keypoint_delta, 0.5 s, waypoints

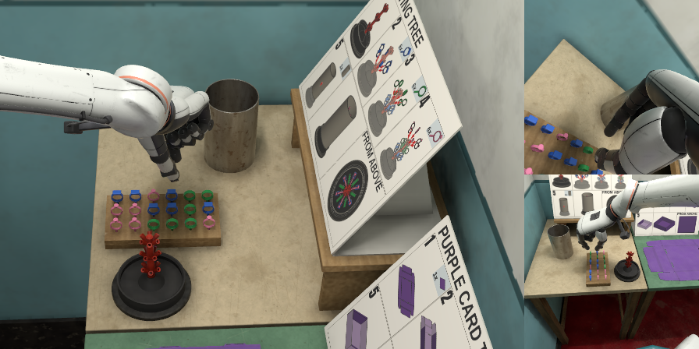R -90 1023 1090, 20 98 5, 6 -6 100, 10, tips 21 42 177, 22 85 178, 9 62 106, -14 57 94, -30 56 84. Base. Camera 1157, 4 69 72, 100 -6 0

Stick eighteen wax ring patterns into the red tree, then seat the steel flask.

R499535522506498520501498500t500515497i502488497m500500496r500501498l500500498 B500500500
